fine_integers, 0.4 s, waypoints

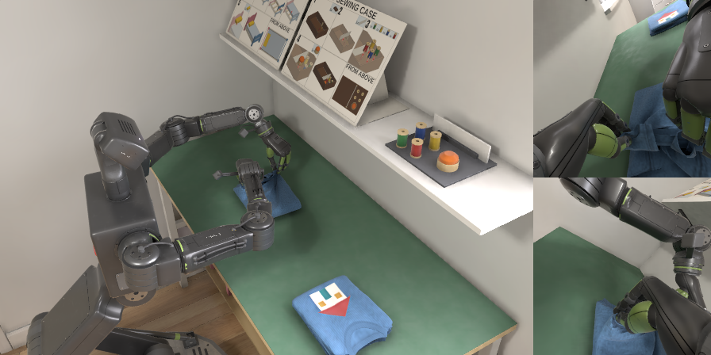R 433 286 85, 2 33 -94, 22 92 33, 0, tips 12 42 124, 21 48 125, 3 51 127, -12 47 122, -28 49 109. L 573 305 84, -5 -4 -100, -63 78 0, 0, tips 16 -37 125, 22 -52 126, 3 -47 126, -12 -47 122, -27 -49 110. Base. Camera 74 -1245 1239, 23 78 -59, 95 -32 -6
43278,28580,8462,-3508,-30597,-5229,0,1195,4197,12381,2101,4760,12476,286,5131,12696,-1223,4692,12189,-2795,4886,10913,57323,30510,8418,10217,-29060,258,0,1620,-3704,12485,2218,-5222,12618,295,-4717,12556,-1222,-4658,12204,-2726,-4850,10968,0,0,0

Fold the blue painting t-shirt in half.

43019,31118,5845,-3333,-30644,-5594,20,1979,7730,10408,1862,2794,11456,470,3730,11985,-1222,4683,12188,-2786,4882,10913,57020,32933,5781,10235,-29158,291,0,2031,-7449,10539,1853,-3034,11577,536,-3652,11902,-1222,-4652,12204,-2718,-4847,10968,4,4,0
